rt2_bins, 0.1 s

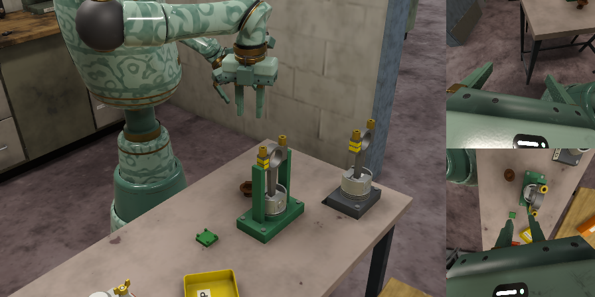R 328 -442 1107, -1 -1 -100, 94 -35 -1, 32. L 346 169 875, 47 -67 -57, -87 -44 -20, 110. Base. Camera 256 -1341 1555, 1 86 -52, 100 -3 -4

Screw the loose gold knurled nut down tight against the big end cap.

1 128 128 128 128 128 128 180 128 128 128 128 128 128 0 128 128 128
